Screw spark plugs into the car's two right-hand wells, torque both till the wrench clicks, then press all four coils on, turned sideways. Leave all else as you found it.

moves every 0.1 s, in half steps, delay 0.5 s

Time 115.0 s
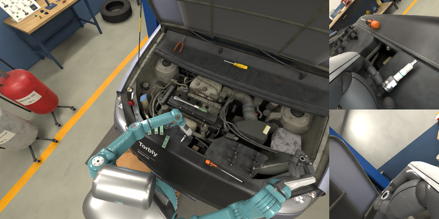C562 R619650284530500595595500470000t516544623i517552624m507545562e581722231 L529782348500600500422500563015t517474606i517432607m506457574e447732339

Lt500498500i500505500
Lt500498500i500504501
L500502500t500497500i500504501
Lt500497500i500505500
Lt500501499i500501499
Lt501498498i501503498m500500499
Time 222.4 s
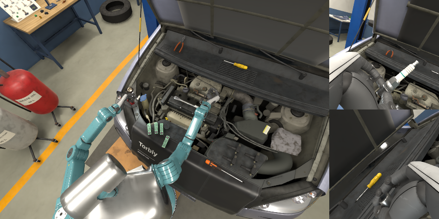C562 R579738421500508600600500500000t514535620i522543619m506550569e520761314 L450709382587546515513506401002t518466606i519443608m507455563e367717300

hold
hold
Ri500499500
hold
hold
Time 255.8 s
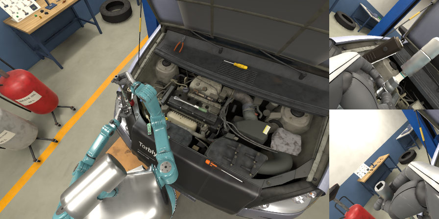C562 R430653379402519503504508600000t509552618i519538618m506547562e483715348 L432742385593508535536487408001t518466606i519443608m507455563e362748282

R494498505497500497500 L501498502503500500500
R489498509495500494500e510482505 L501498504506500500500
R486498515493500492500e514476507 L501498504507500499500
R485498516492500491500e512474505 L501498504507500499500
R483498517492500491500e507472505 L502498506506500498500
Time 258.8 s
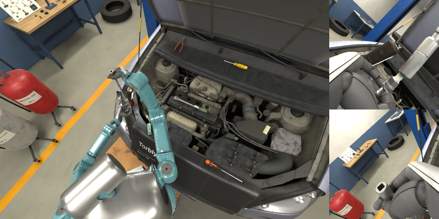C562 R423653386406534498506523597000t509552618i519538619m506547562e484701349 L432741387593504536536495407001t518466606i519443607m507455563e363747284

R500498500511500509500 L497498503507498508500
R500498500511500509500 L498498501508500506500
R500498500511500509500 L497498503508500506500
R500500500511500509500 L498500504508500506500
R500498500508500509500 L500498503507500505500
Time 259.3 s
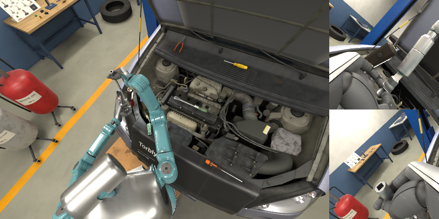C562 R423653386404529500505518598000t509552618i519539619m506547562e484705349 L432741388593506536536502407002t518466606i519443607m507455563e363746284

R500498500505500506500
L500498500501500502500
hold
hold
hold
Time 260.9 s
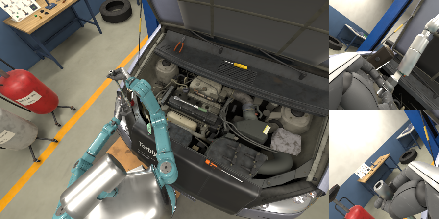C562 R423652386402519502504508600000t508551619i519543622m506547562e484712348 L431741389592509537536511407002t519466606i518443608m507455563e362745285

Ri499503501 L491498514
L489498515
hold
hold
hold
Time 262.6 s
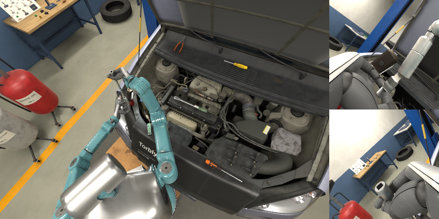C562 R423653386404526501505512599000t508550619i518543621m506546562e485708349 L428740393592509537536511407001t518466606i518443608m507455563e360739288

hold
Rt508509496i501494497m500499502
Rt510521488i504483489
Rt511527483i505478484
Rm500499501
Ri504483488
hold
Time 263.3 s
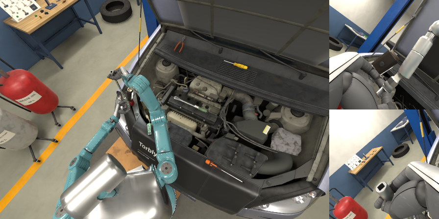C562 R423653386405531501505514599000t508550619i518543621m506546562e485705349 L428740393592509537536511407001t518466606i518443608m507455563e360739289

Ri504484489m500499501
R500498500500500497500
R500498500498500494500
R500500500495500491500
R499500498494500490500
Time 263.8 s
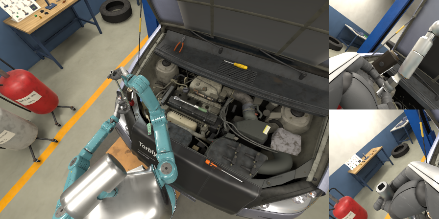C562 R423653386405531501505514599000t509552618i519538618m506546562e485705349 L428740393592509537536511407001t518466606i519443608m507455563e360739289

R500500497495500491500i503485490
R502498499496500493500
hold
hold
hold
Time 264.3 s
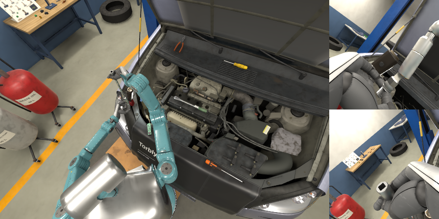C562 R423653386406534500506516599000t509552618i519538618m506546562e484703349 L428740393592509537536511407001t518466606i519443608m507455563e360739289

R502500496 L500500500501500502500
R506500492 L500500500503500503500
R511500488e513502502 L500498500505500506500i501507496
R515502484e521502503 L500498500507500508500
R517502483e524502503 L500500500508500506500
R517502483e524502503 L499500498508500506500
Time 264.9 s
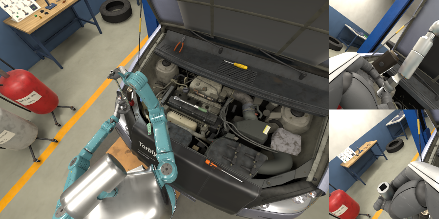C562 R424653386408539499507519598000t509553618i519538618m506546562e484700349 L428740393592509537536511407001t518466606i519443608m507455563e360739289

R512502487e521500503 L499500498505500506500
R508500491e517498501
Re511496501 L500498500501500502500
hold
hold
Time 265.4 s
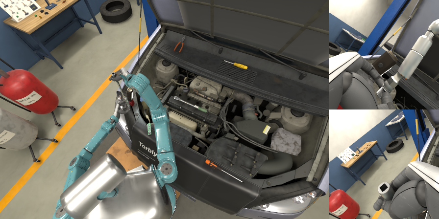C562 R426654383408539499507519598000t509553618i519538618m506546562e488701350 L428740393592511538535517408001t518466606i519443607m507455563e360739289

hold
R502498499
hold
Rt510526483
hold
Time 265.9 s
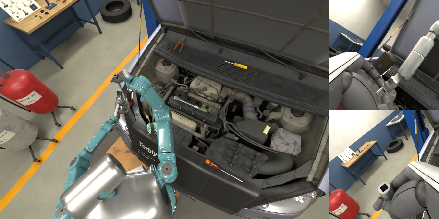C562 R428654381408539499507518598000t509553618i519538618m506546562e492701350 L428740393592513538535521409001t517466606i519443607m507455563e360739289

L500500500501500502500
R503500497e508498501 L500500500503500503500
R506500495e518498500 L500500500504500505500
R508500491e521496500 L502498499508500506500
R511500488e521498500 L502498499509500508500
R511502488e520500501 L500500500511500509500
R509502492e521498500 L498500501509500508500
R505500493i503486491e518496500 L500500500505500506500
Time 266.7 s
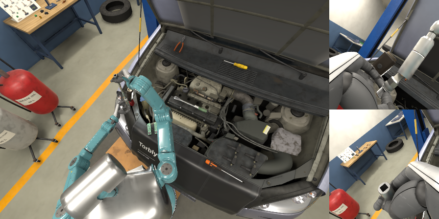C562 R428654381408539499507519598000t509553618i519538618m506546562e492701350 L428740393591514538535522409001t517466606i519443607m507455563e360739289

R503498495e516496500 L502498499504500505500
hold
hold
hold
R498498501 L499500498496500498500
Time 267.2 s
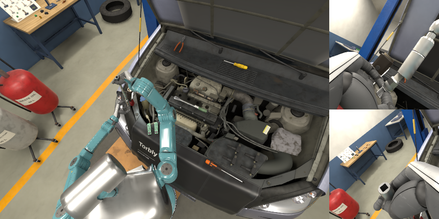C562 R431655378408539499507519598000t509553618i519538618m506546562e498701350 L428740393590517539533531411001t517466606i519443607m507455563e361739289

R494498505501500502500 L499500498493500495500
R491496511503500503500 L498500501489500494500
R486496515504500505500 L500500500485500492500
R483494517504500507500 L500500500484500490500
R482494519505500509500 L500500500482500489500
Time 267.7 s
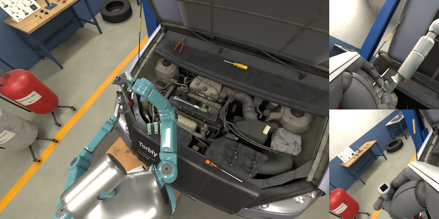C562 R431655378408539499507519598000t509553618i519538618m506546562e500700350 L428740393590518540532533411001t517466606i519443607m507455563e361739289

R482494519505500509500 L500498500482500489500
R485494516504500507500 L502498499484500490500
R488496511504500505500 L502498499486500493500
R491498508504500505500 L502500499492500497500
R495498504 L499500498496500498500
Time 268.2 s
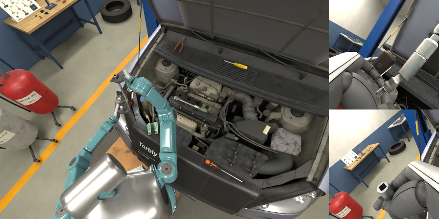C562 R428654381406535500506516598000t509553618i519538619m506546561e498701350 L428740393591516538534520408001t517466606i519443607m507455563e360738289

hold
hold
hold
hold
L500496500
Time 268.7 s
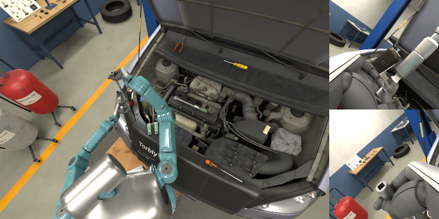C562 R424653385405530501505514599000t509553618i519539619m506546561e496703350 L428740393592514536535507407001t517466606i519443607m507455563e359737289

R500500500501500502500 L502492499
L502490499
L502490499
hold
hold
hold
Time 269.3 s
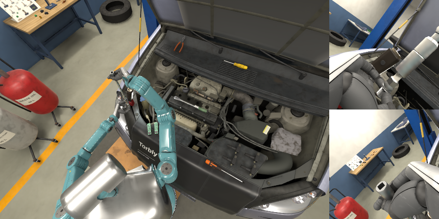C562 R424653385405530501505514599000t509553618i519539619m506546561e496703350 L428740393592514536535506407001t517466606i519443607m507455563e359737289

hold
hold
L500492500
L500488500
hold
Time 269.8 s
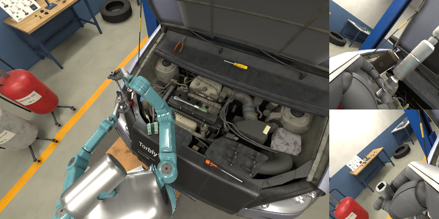C562 R424653385404529501505513599000t509553618i519539619m506546561e496703350 L428739393592514536535506407001t517466606i519443607m507455563e359737289

hold
hold
hold
hold
L502492499
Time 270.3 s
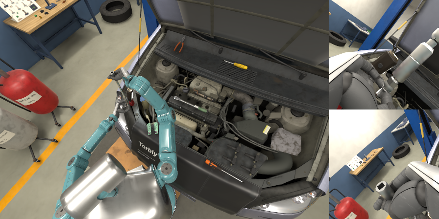C562 R424653385404530501505513599000t509553618i519539619m506546561e496703350 L428738393592514536535506407001t517466606i519443607m507455563e359737289

L502488499
L502490499
hold
hold
hold
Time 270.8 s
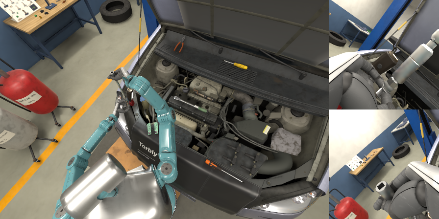C562 R424653385405530501505513599000t509553618i519539619m506546561e496703350 L428737393592514536535506407001t517466606i519443607m507455563e359737289

hold
L500494500
L502490499
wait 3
L500496500t503494497i501506497
hold
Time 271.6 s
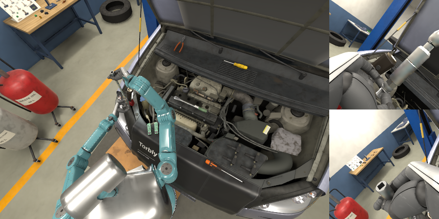C562 R424653385405530501505513599000t509553618i519539619m506546561e496703350 L428736393592514536535506407001t516466606i519443607m507455563e359737289

hold
L500492500
L500488500
hold
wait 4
L502492499
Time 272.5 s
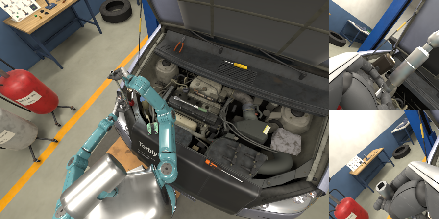C562 R424652385404530501505513599000t509552618i519538619m506546561e496703350 L428735393592514536535506407001t517466606i518443608m507455563e359737289

L502490499
Rt508526483 L502490499
hold
hold
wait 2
L506494498501508502500
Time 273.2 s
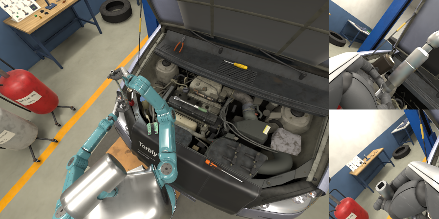C562 R424652385404530501505513599000t509552618i519538619m506546561e496702350 L428734392592514536535506407001t516466606i518443608m507455563e359737289

L509494498500516503500
L500494500500518503500
L491496502498518501500
L484494506498520504500
L490492504500518506500
L496492501500510503500
hold
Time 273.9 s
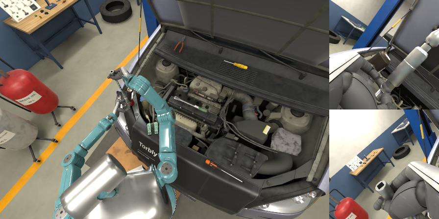C562 R424652385405530501505513599000t509553618i519538619m506546560e496702350 L430734392595514529528506404001t516466606i518443608m507455563e356729292

hold
hold
hold
L502492499
L502490499
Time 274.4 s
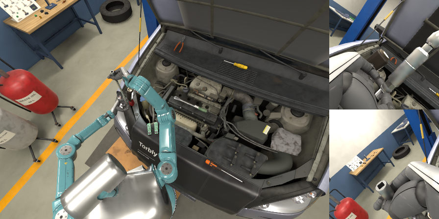C562 R424652385404530501505513599000t509553618i519538619m506546560e496703350 L428735392598515516515505401002t517466606i518443607m507455563e358707299

L500488500t504494497
L500488500
hold
hold
hold
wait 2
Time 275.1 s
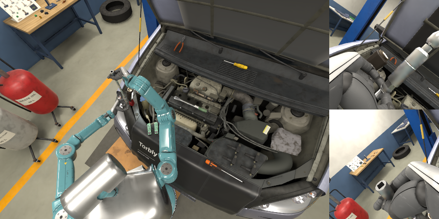C562 R424652385404530501505513599000t509553618i519538619m506546560e496702350 L428734392598515516516505401002t516466606i518443608m507455563e358706299

L500500500
L500506500
L500510500
L500510500500498503500
L500508500501488502500
L503506497500478500500
L506502495499480498500
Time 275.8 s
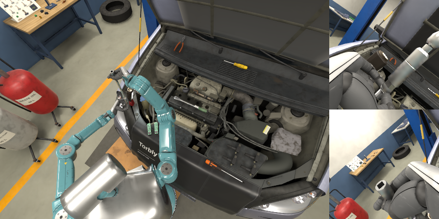C562 R424652385405530501505513599000t509553618i519538619m506546560e496702350 L428734392598515516515506401002t517466606i518443608m507455563e358706299

L506498495500484500500e507626462
L502496499503484500500e535632458
L487498503502484499500
L487498503
hold
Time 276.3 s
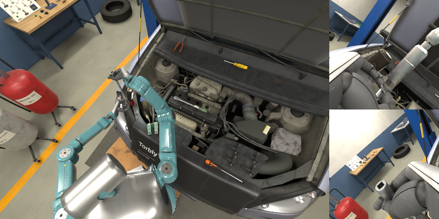C562 R424653385405530501505513599000t509553618i519538619m506546561e496703350 L429736392596514526525506403002t519466606i519443607m507455563e356714296

R500498500
hold
L502498499
hold
hold
